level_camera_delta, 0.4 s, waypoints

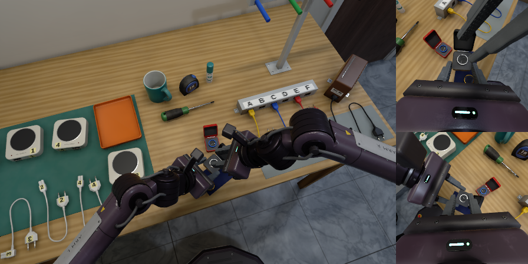R 58 665 232, -52 83 20, 35 -1 94, 30. L 36 730 225, 53 72 46, 66 0 -75, 47. Camera 815, 0 91 42, 100 -1 0

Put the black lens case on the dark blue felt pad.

R573475472500520500538 L528551497500500500488
